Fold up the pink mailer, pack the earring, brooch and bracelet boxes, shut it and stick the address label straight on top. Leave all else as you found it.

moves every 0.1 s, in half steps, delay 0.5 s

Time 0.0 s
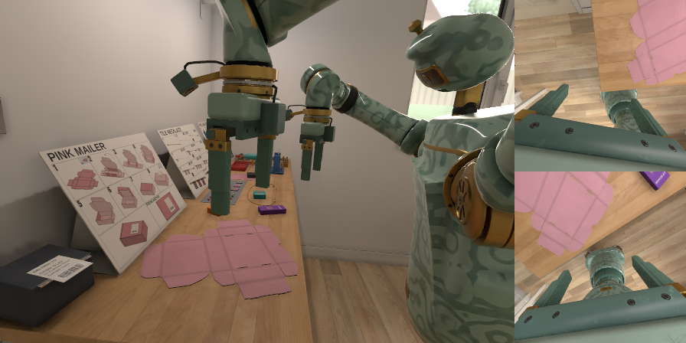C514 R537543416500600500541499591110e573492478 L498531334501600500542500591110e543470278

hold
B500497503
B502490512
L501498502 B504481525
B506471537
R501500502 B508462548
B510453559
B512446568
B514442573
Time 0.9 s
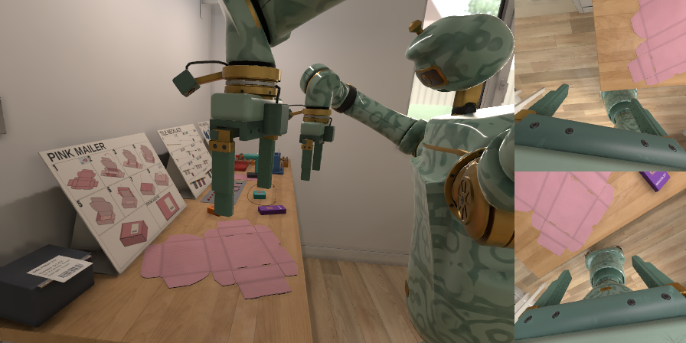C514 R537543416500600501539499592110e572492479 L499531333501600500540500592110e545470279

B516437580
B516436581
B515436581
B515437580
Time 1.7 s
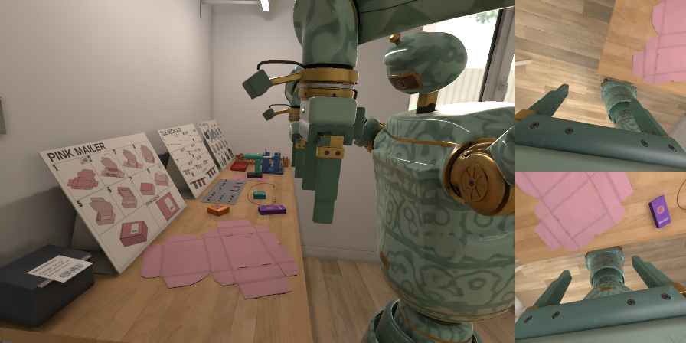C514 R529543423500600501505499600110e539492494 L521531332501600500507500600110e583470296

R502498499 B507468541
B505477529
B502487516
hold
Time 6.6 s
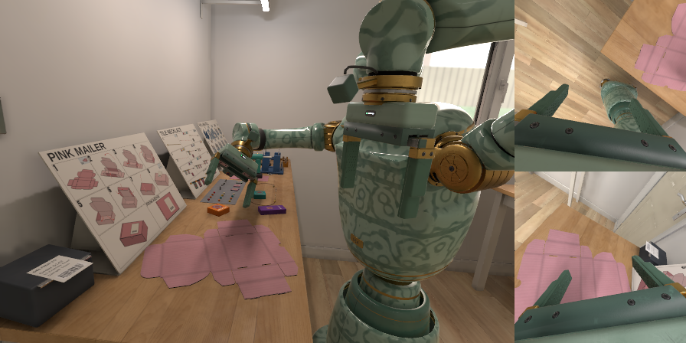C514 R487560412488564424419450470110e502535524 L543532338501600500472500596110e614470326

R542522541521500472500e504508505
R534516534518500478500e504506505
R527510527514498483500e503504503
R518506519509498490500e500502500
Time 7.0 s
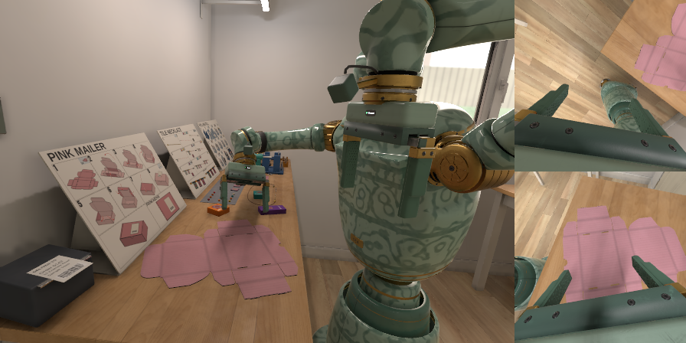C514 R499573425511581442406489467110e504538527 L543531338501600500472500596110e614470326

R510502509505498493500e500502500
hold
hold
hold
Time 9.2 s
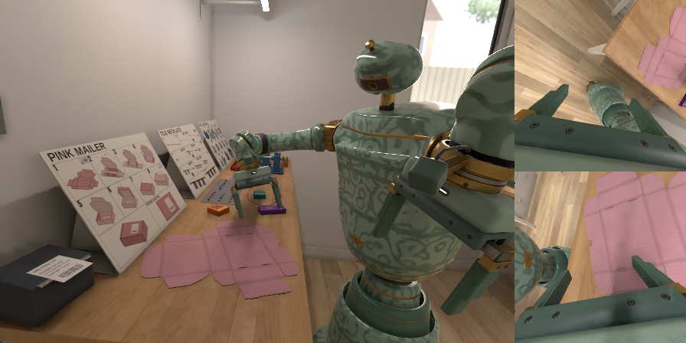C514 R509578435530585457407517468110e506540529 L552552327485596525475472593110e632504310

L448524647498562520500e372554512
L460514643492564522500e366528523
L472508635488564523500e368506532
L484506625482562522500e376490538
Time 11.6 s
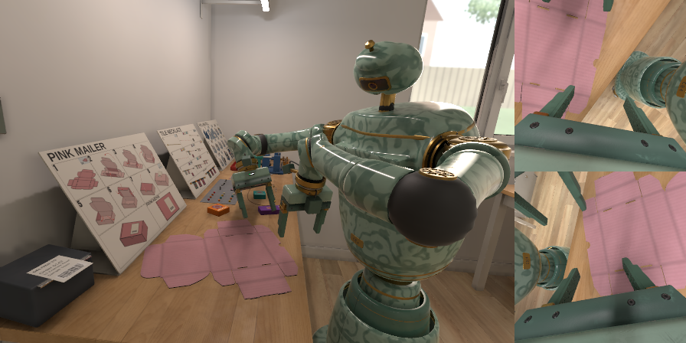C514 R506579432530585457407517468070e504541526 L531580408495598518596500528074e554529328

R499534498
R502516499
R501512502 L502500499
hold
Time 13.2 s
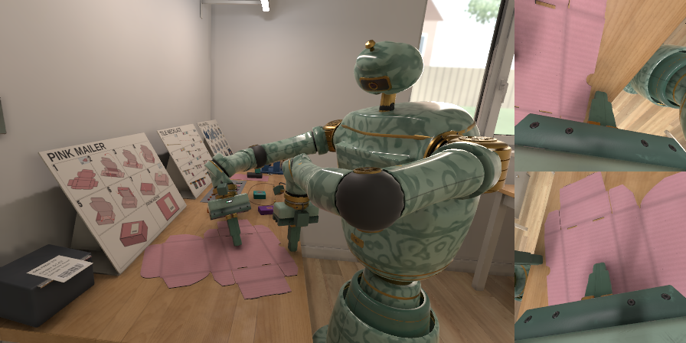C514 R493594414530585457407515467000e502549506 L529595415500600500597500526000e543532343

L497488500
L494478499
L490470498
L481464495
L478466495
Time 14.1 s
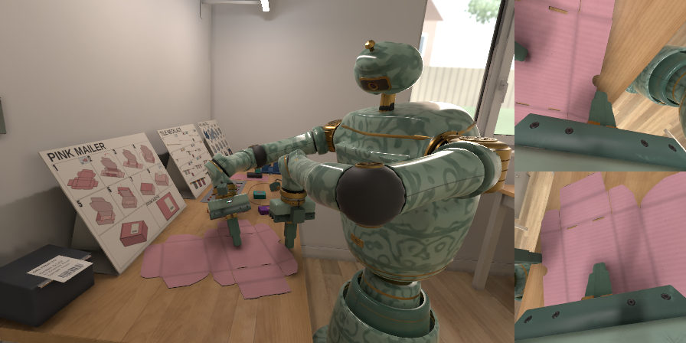C514 R493594414530585457407516467000e502549506 L527592414500600500596500526000e543530343

L511526504
hold
L500500500
hold
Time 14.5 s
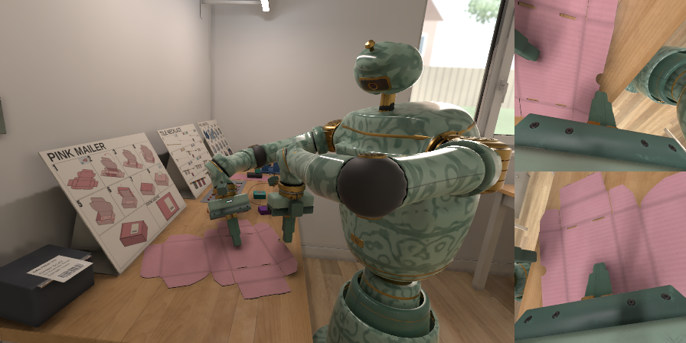C514 R493594414530585457407516467000e502549506 L526589413500600500596500526000e543527343

L499500498
L493504495
L488506495
L485494494
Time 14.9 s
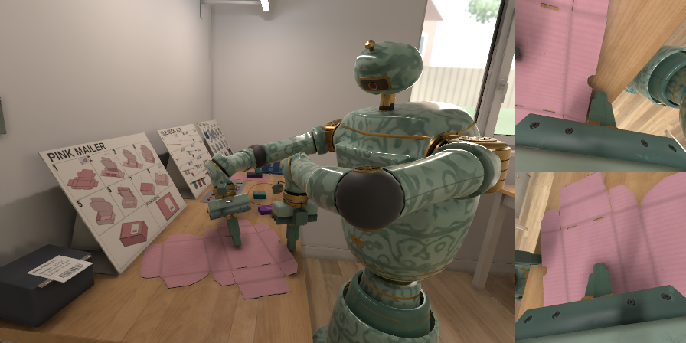C514 R493594414530585457407516467000e502549506 L528594414500600500596500526000e543532343

L483480496
L479472494
L474472493504502502500
L464470491522500508500
L459470488539500512500
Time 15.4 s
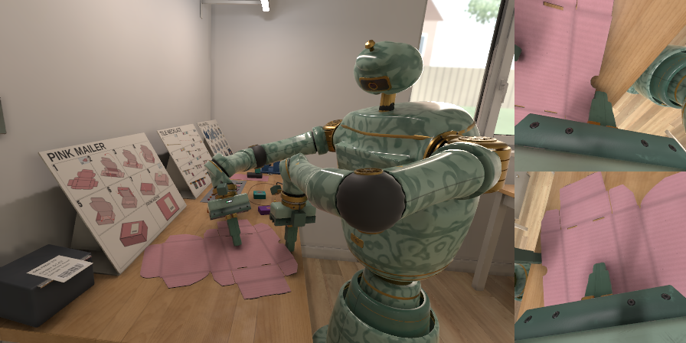C514 R493594414530585457407516467000e502549506 L527595413500600500596500526000e543532343

L452480483532500510500
L452494483
L456506487
L460514489
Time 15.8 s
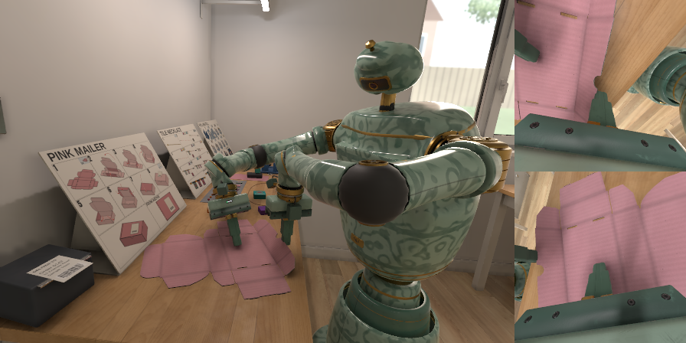C514 R493594415529585457407515467000e502549506 L523589413500600503597499526000e544529342

L467522491
L474528493
L481532495
L486536496
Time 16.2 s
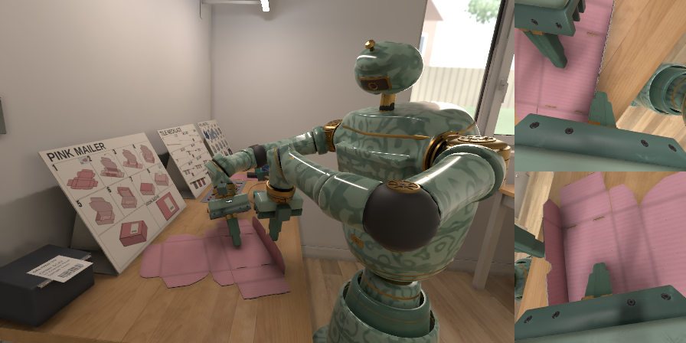C514 R493594415530585457407515467000e502549506 L514586410496598520597499526000e550534334

L489534496
hold
hold
hold
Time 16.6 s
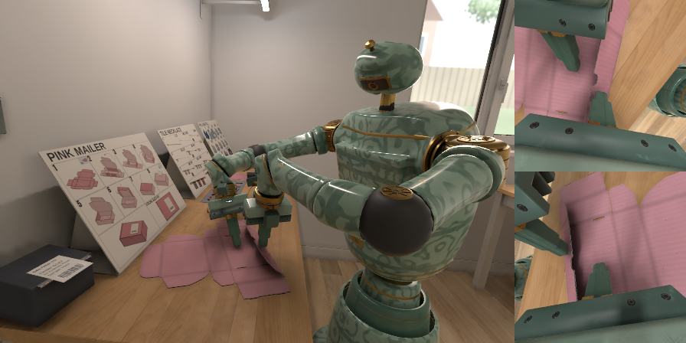C514 R493594415529585457407515467000e502549506 L508590409495598520597499526000e549537335

hold
hold
L513492503
L529462507
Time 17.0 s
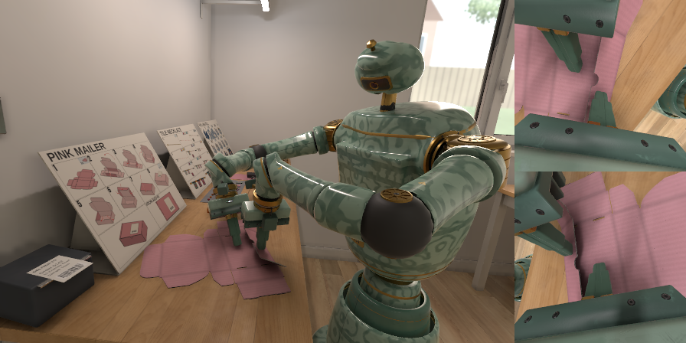C514 R493594415529585457407515467000e502549506 L508591408495598520597500526000e549538336

L543438508
L544432505
L528454503
L511482501500500500500
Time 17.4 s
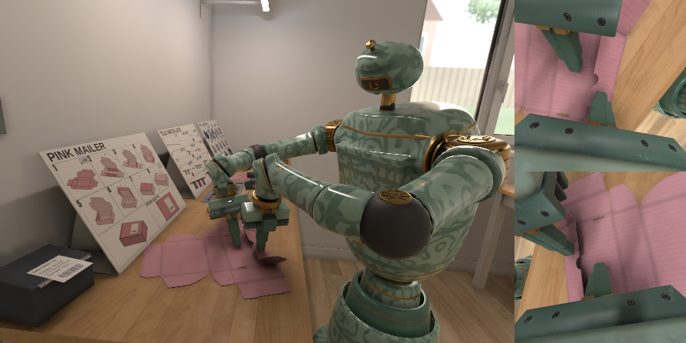C514 R493594415529585457407515467000e502549506 L507592408495598520597500526000e549539336

hold
hold
hold
R503496500 L475504508498498525500e500518503
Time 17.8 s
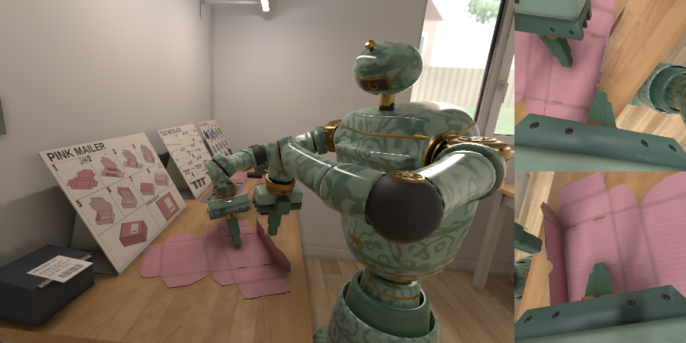C514 R493594415530585457407516467000e502549506 L514581409495598520597500526000e550531333

R500482500 L453510513496496548500
R478470502508504504500 L450530515497496547500
R457468507518510509500 L458552512498498533500
R444476510520512509500 L471562506498498517500
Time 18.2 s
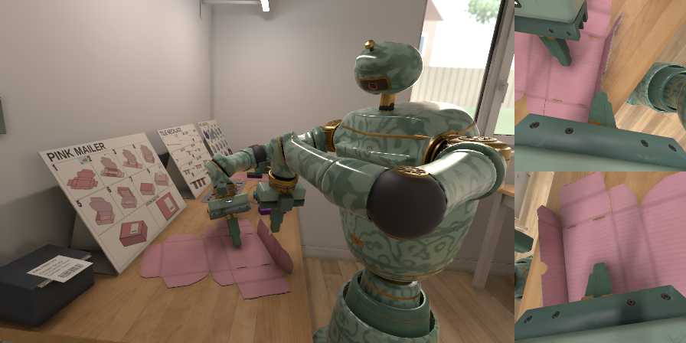C514 R493594415530585457407516467000e502549506 L516579409494598520597500526000e550529333

R441484513519510510500 L483556501
R439488514520510512500 L493544501500500503500
R439492514524512514500 L498532501
R439496514524514514500
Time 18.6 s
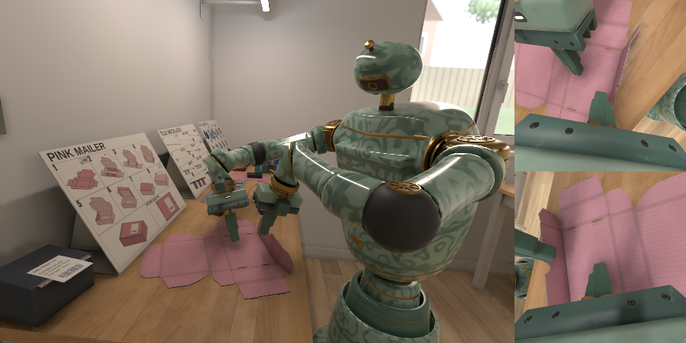C514 R490590415527587460406515469000e501546505 L507583412469593518593526528000e550535334

R439500517524514514500 L503510500
R436502517524514514500 L518508503
R437502515524514514500 L535508508
R441506513524514514500 L547510513
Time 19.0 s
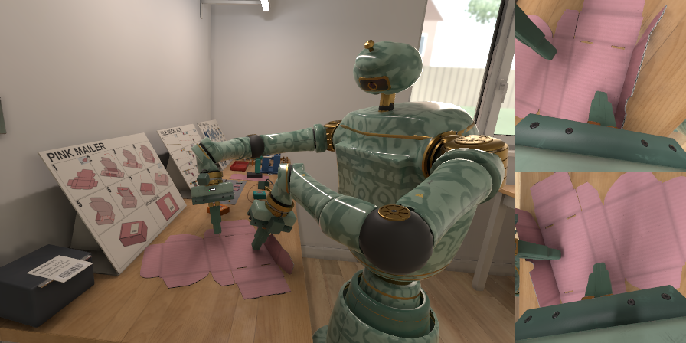C514 R479587417519593470403513478000e499538500 L504593412465592517591530528000e551544335

R442510512521512513500 L548510514
R451526507515506508500 L550510513
R463536502 L547510513
R482530500 L532510510
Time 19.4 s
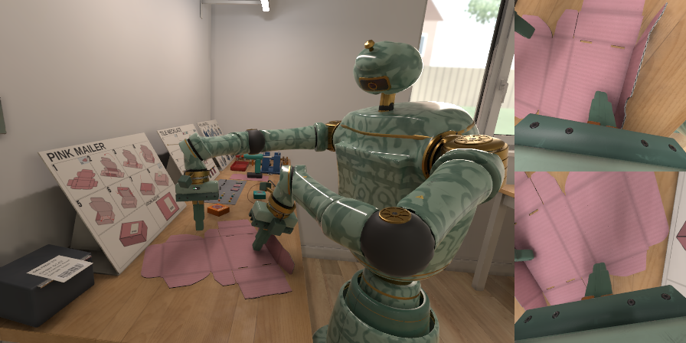C514 R464587421507599488401506490000e498533491 L505594413463591517591531528000e551545335

L518510506
hold
hold
R491504489498496501500
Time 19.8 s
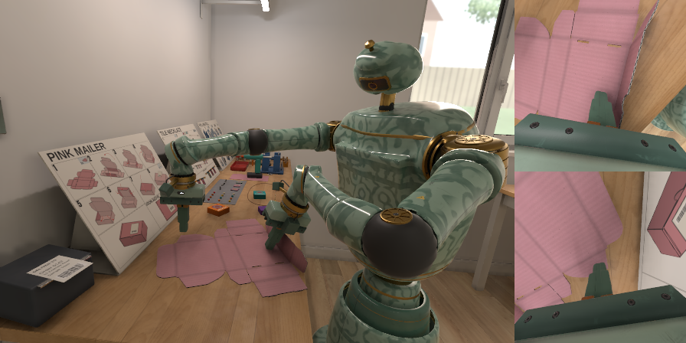C514 R453590423500600500400500497000e500531479 L514594415463591517591532528000e552545335

R485508482500492500500
R489518483
R496522493501496502500
R500518500
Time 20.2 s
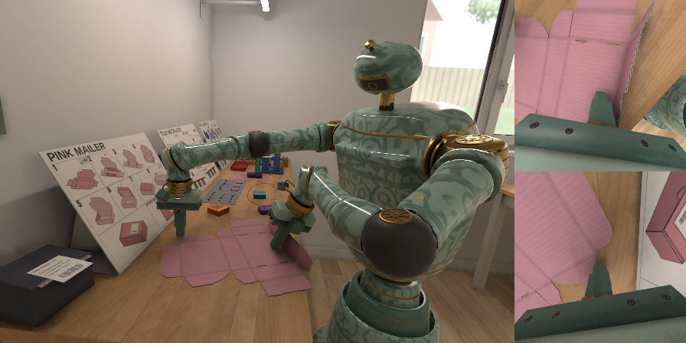C514 R452593423500600500400500497000e501533475 L516594415463591517591532528000e552545335

hold
hold
R511506501
R521502501
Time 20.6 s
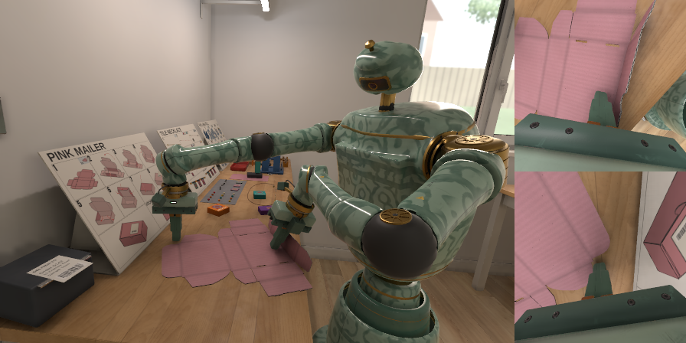C514 R449595420500600500400500493000e504533467 L516594415463591517591532528000e552545335

R521502501
hold
R509502498
hold
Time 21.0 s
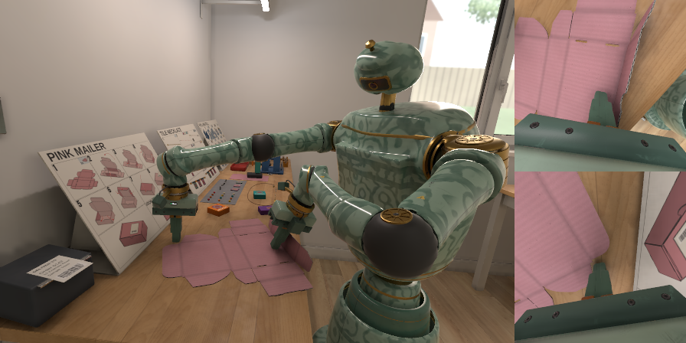C514 R449595420499600501400499492000e505534466 L517594415463591517591532528000e552545335

hold
R506496498
R506488498
R509470498
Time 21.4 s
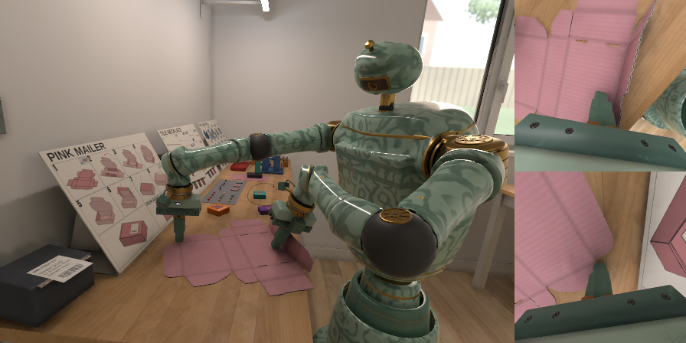C514 R452595421498600501400498493000e502534472 L517594415464592517591531528000e552545335

R513454500
R520438502e489466530
R528430505e485460538
R539434509e486462543
R546444511
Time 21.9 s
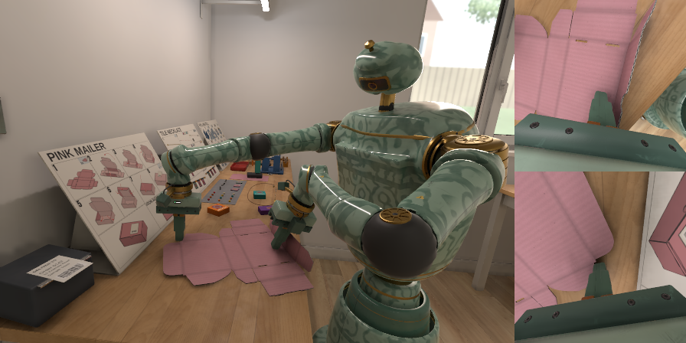C514 R452594421498600501400498493000e502534473 L517594415464592517591531528000e552545335

R550454513
R541466512499500496500
R504480507
R468492503
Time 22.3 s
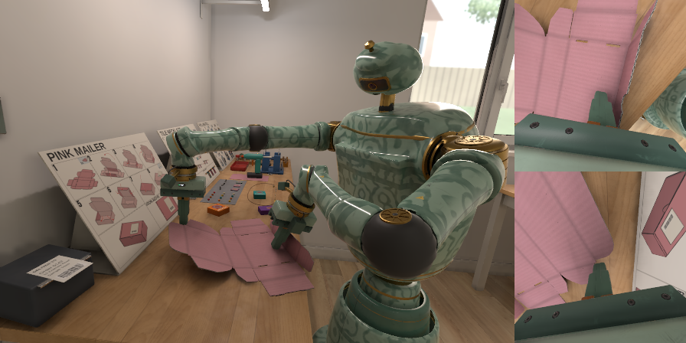C514 R454583422498600501400498493000e500528478 L517594415464592517591531528000e552545335

R466498500
hold
hold
hold
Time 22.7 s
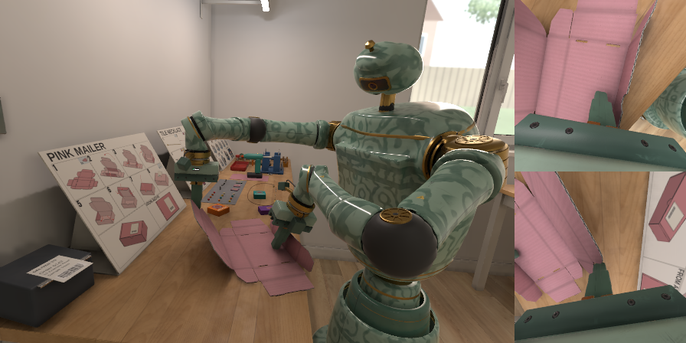C514 R463572425499600500400499493000e498522488 L517594415464592517591531528000e552545335

R515506496501500489540
R528514490502500477540
R535520489503500472540
R534522490501500473540
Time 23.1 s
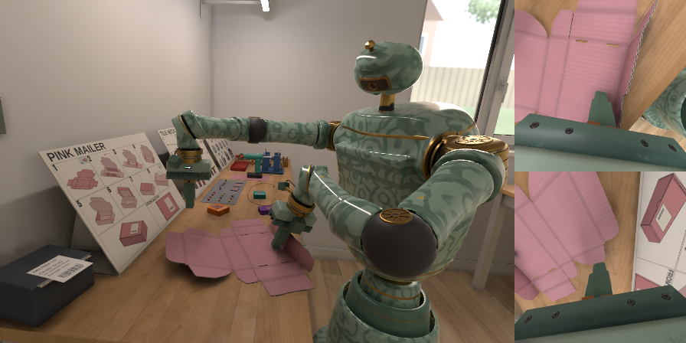C514 R458572425500600500400500493000e499522484 L517594415464592517591531528000e552545335

R525538492500500482540
R513554497501500494534
R508564501
R507560502
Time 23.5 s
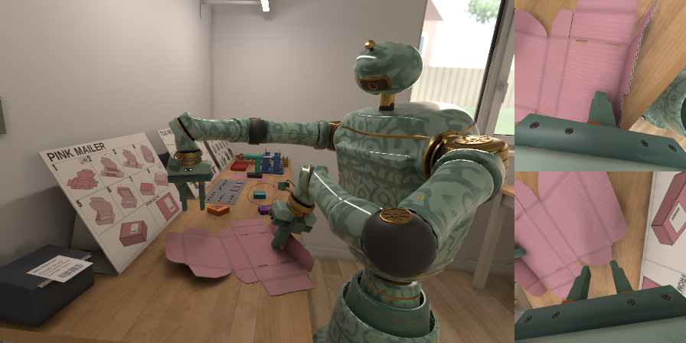C514 R462574423510600501401510493046e499522482 L517594415464592517591531528000e552545335

R513540500
R518512500500500500500
R521486503
R521470506
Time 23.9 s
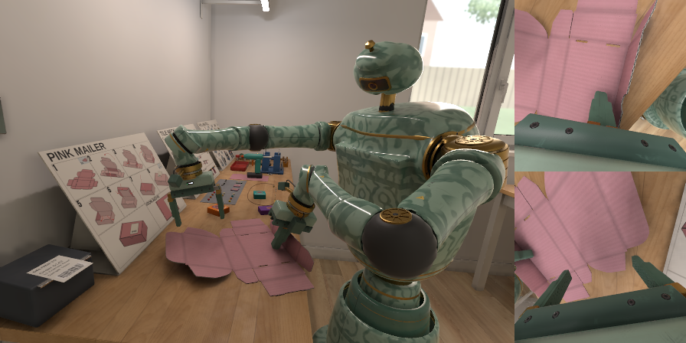C514 R466581422520598502402520493110e500527478 L517594415464592517591531528000e552545335

R523460509500494497500
R530456514500488497500
R542450522500480497500
R555450532500474500500
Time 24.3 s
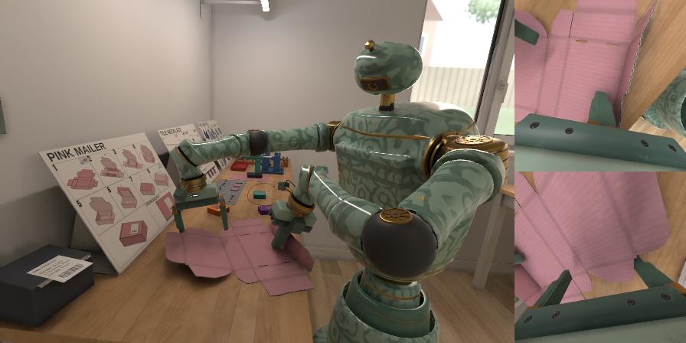C514 R469589422520598502402520493110e500532480 L517594415464592517591531528000e552545335

R566462539502470499500
R568476535502472499500
R556486490500482497500
R539488447
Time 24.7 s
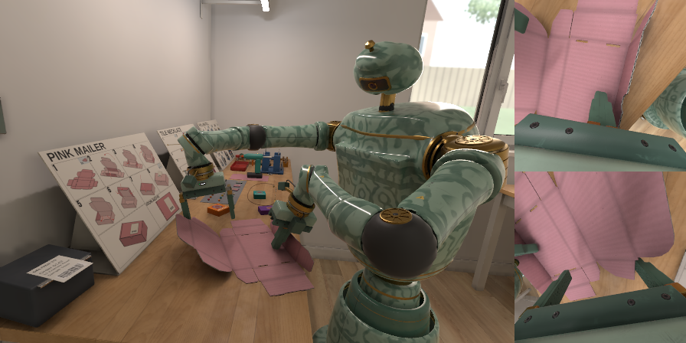C514 R474581425519598503403520488110e498528486 L517594415464592517591531528000e552545335

R523492447
hold
hold
R500500500
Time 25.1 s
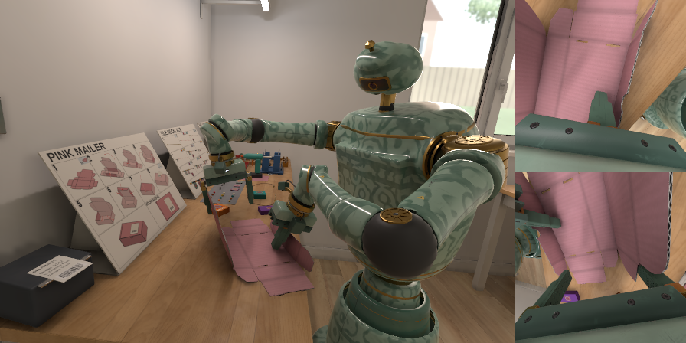C514 R487573431518598506407519470110e497523497 L517594415464592517591531528000e552545335

R496500498502500499460
R475504489502500499460
R451508481500498500460
R438510476500498500460
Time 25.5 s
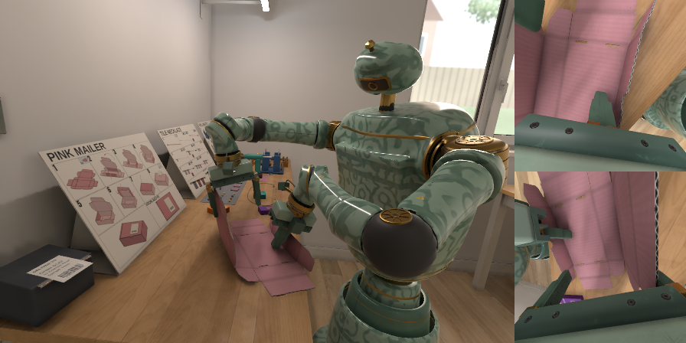C514 R491572423519598507407520468110e498522490 L517594415464592517591531528000e552545335

R440508477500498500460
R460506484498500501463
R485500494
R503490503498500504500
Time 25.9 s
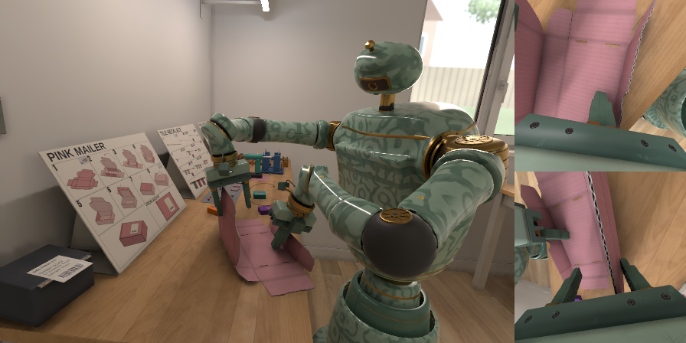C514 R488573422519598507407521468070e498522488 L517594415464592517591531528000e552545335

R511478504496500508500 L498508501
R515472506498500510500 L497508500
R519470507496500508500 L494510499
R522474508498500504500 L493510498
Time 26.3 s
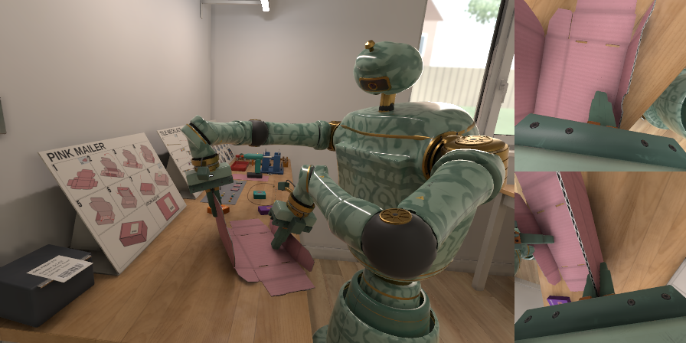C514 R478574418520598507408521468002e500524479 L517594415464592517591531528000e552545335

R522476508500500503500 L492510499
R522482508 L490510498
R520486509502500496500
R519494507502500490500 L492508496
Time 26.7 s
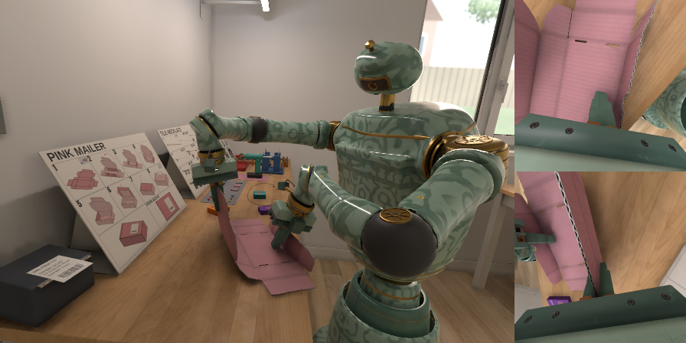C514 R479571419514599505407515467001e499521483 L517594415464592517591531528000e552545335

R517502504504500489500
R513506503
hold
hold
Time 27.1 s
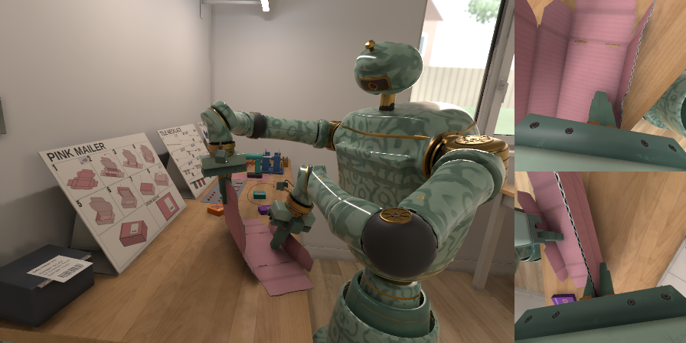C514 R484566420510599504406511467001e498518487 L517594415464592517591530528000e552545335

hold
R510506502
R517506504
R514512504
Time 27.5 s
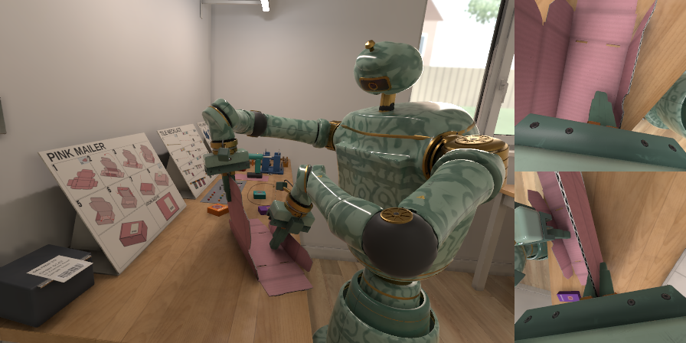C514 R487564422514599505407515468001e498517488 L516594415464592518591530528000e552545335

R507520502
R503522500
R502522499
hold
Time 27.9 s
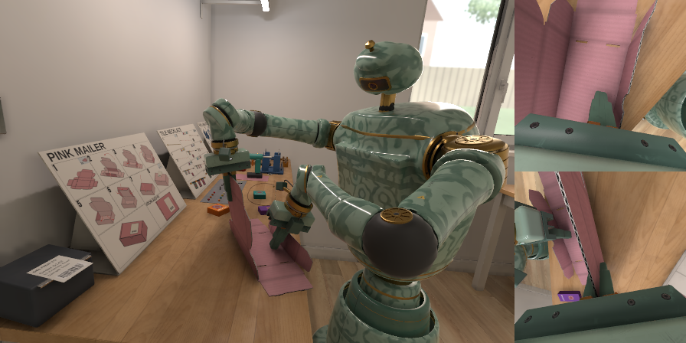C514 R488564422514599505407515468001e498516488 L516594415464592518591530528000e552545335

hold
hold
hold
R495514497
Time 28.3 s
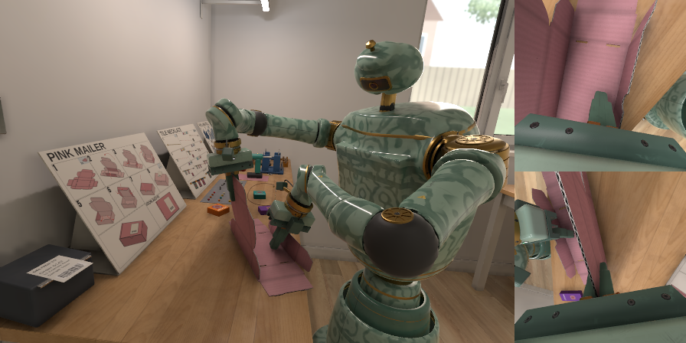C514 R489564422515599505407516468001e498516489 L516594415464592518591530528000e552545335

R491508495
R491514495
R495520497
R499522498
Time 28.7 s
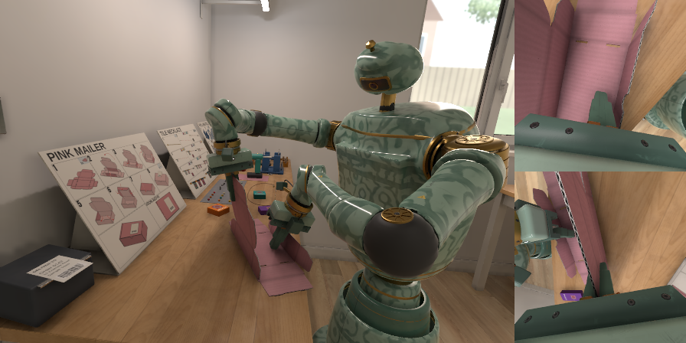C514 R489564423516599506407517468001e498516489 L516594415464592518591530528000e552545335

hold
hold
R502522499
L496502498
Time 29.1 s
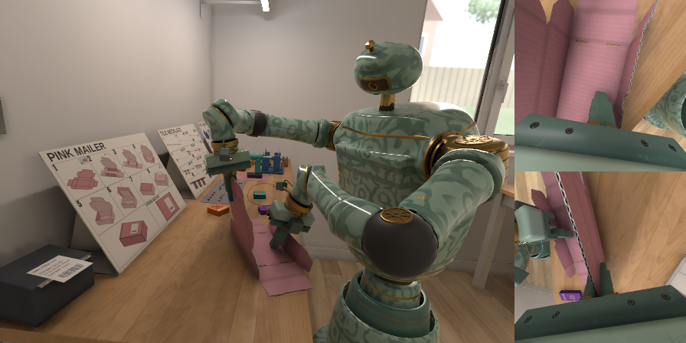C514 R488564422516599506407517468001e498516488 L516594415464592518591530528000e552545335

L500486500
L506458492502494499500
L512426477509484498500
L519418451516474497500
L529440422519468495500
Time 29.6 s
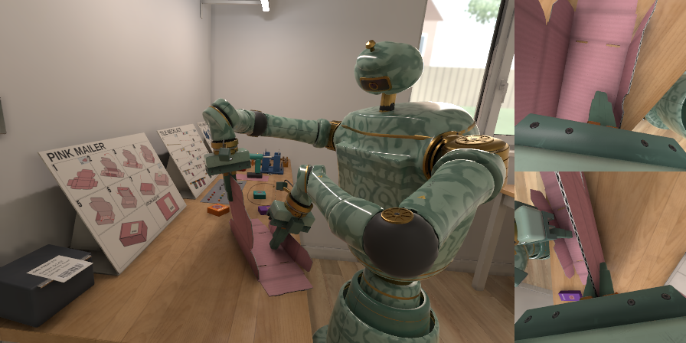C514 R488564422515599506407516468001e498516488 L516594415464592518591530528000e552545335

L535466401521466493500
L538482393519466495500
L531490409515474496500
L518496449507486496500
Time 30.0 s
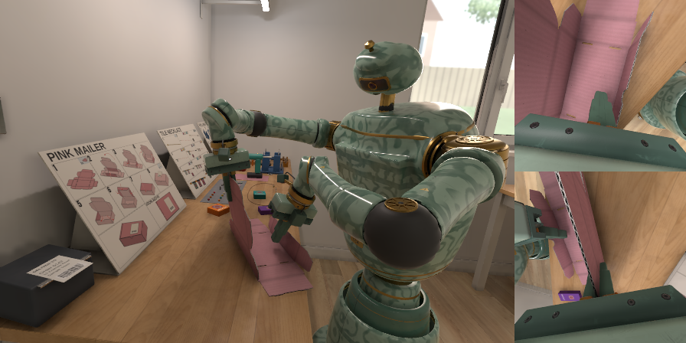C514 R487564422515599506407516468001e498516488 L517589414464592517590530531000e552539332

hold
hold
hold
L500500500
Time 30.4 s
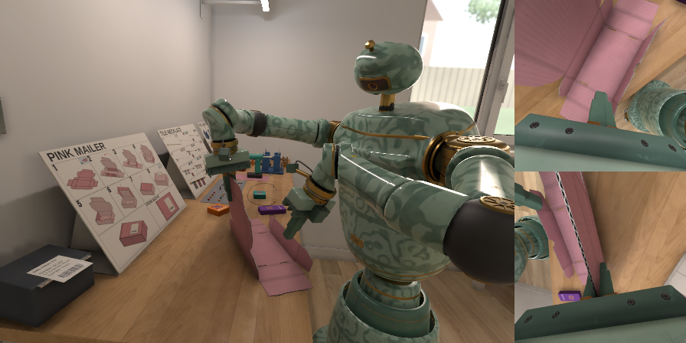C514 R487564422515599505407516468001e498516488 L523577398462590522582521554000e571534316

L502502496500500500540
R506522501 L507508489500500500540
L512512483500500500540
R508522501 L512512480500500500540
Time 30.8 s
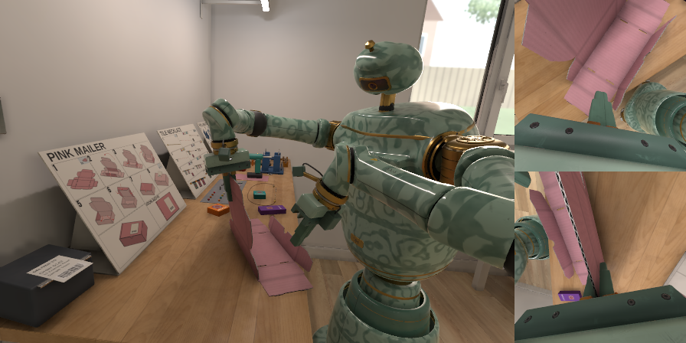C514 R487564422515599505407516468001e498516488 L526576389462590523577517562000e579533311

L509520482500500500540
L505540491500500500534
L493554495
L470552491
L451540488499504498500
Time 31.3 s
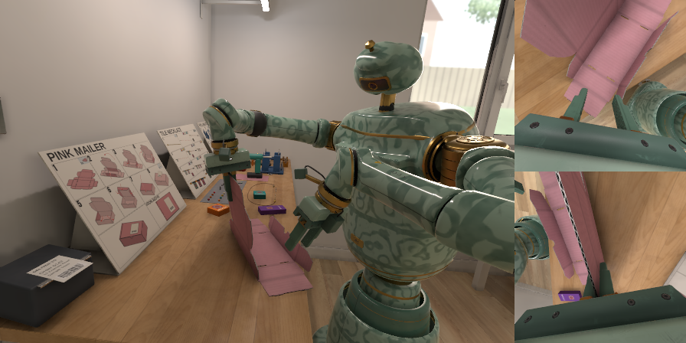C514 R487564422515599505407516468001e498516488 L527578387462590522577517562046e581534310

L443522490500516497500
L443510498502532496500
L459504510503548495500
L477502516503548495500
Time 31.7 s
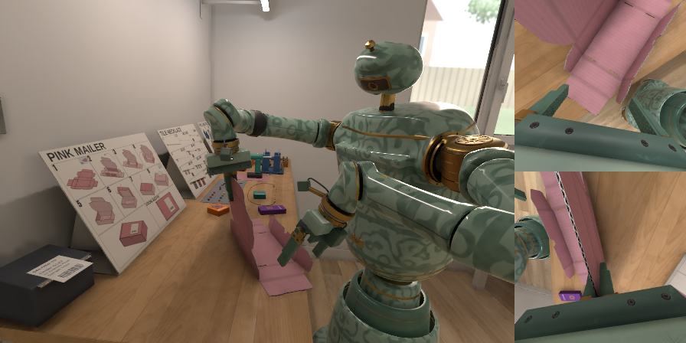C514 R488564422515599505407516468001e498516489 L528585385462590523577517562110e585538309

L491500510503530497500
hold
hold
L503502500500498500460
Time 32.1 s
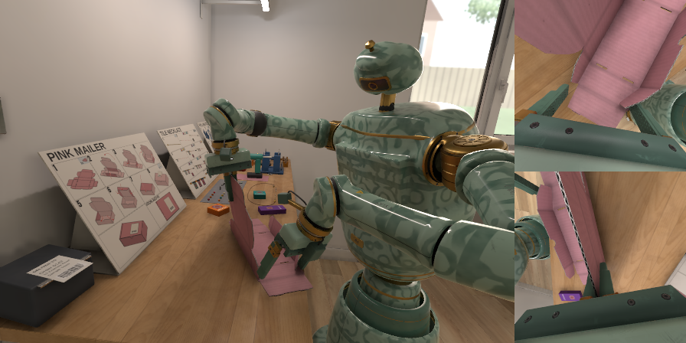C514 R488564422515599505407516468001e498516488 L518591384467590527584515552110e581541312

L505502503500500500460
L507502505500500500463
L508502504
L508502504
